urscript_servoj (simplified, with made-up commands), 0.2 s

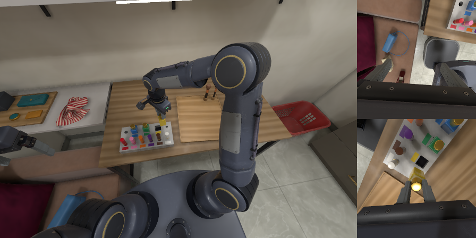R joints -30 38 -2 94 -19 59 -85, 450 -26 156, 0 0 -100, 82 57 0, 24. L joints -20 -18 -27 103 -28 91 -7, 271 385 322, 0 0 -100, 0 -100 0, 110. Torso joints 482. Camera 41 -16 705, 55 -14 -83, -24 -97 0
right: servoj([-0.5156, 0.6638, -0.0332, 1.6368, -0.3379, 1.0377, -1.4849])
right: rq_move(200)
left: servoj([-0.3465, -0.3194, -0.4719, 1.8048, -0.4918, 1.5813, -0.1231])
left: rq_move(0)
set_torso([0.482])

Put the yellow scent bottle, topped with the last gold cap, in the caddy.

right: servoj([-0.4455, 0.6985, 0.0865, 1.6205, -0.4142, 1.0409, -1.8697])
right: rq_move(255)
